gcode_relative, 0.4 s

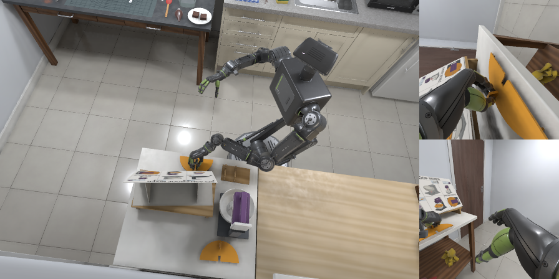R 441 -227 970, 42 61 -67, 89 -14 44, 92, tips 15 -7 124, 21 100 126, 4 100 125, -12 101 122, -28 100 104. L 625 170 829, 24 62 -75, -93 37 0, 3, tips 15 -37 124, 24 -55 125, 6 -55 125, -10 -40 61, -21 -40 55. Base. Camera 806 709 2295, -19 -42 -89, -96 27 8

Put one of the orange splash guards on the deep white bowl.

T1 G91 G1 X0.0 Y0.0 Z0.0 A0.0 B0.0 C0.0 S91.8
T2 G91 G1 X-1.2 Y-1.1 Z3.9 A0.7 B-0.1 C-0.5 S0.0
T2 M100 (ring) 0.2 -0.9 -3.9
T2 M100 (little) -1.1 -0.6 -2.5
